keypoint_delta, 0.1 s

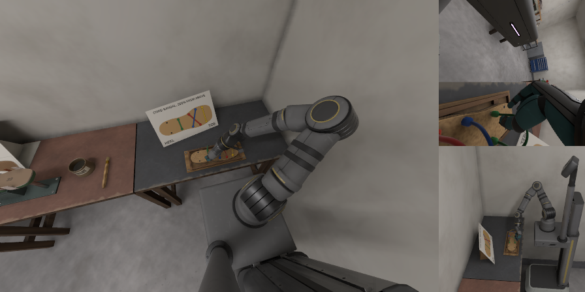R -46 662 332, -31 90 32, -72 0 -70, 10, tips 13 23 104, 13 56 105, 6 36 62. Base. Camera 741, 0 86 51, 100 0 0

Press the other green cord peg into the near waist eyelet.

R495516505499501496505501502t500500500i500500500m500500500 B500500500
